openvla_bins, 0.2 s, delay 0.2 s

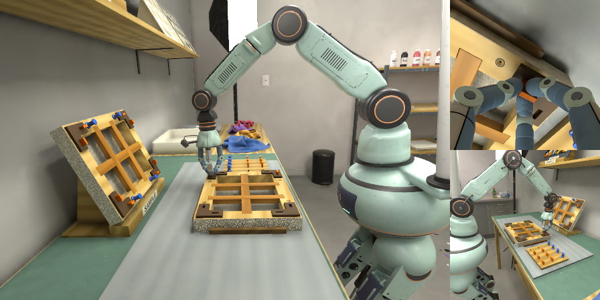R -50 74 972, 8 97 22, 3 -22 98, 5, tips 0 -12 147, 9 5 146, -9 4 147. Base. Camera 398, -4 -97 -26

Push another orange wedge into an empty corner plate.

128 127 128 130 128 127 7 128 128 128 132 129 130 123 130 131 128 128 128
